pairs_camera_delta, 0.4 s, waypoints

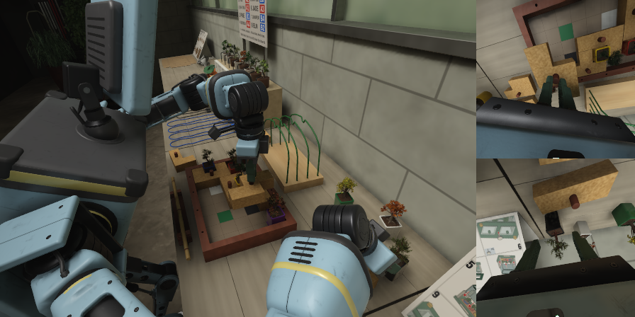R 307 207 534, 66 46 60, -36 -50 78, 64. L 36 43 653, 7 83 55, 19 -55 81, 13. Base. Camera 601, -8 -83 -56

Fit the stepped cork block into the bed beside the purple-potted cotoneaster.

R: position x=+0 y=+0 z=+0 | L: position x=+6 y=+54 z=+37 rotation rx=-0.1 ry=-0.6 rz=-0.4 grip=-13 | base forward=+0 left=+0 turn_left=+0.0
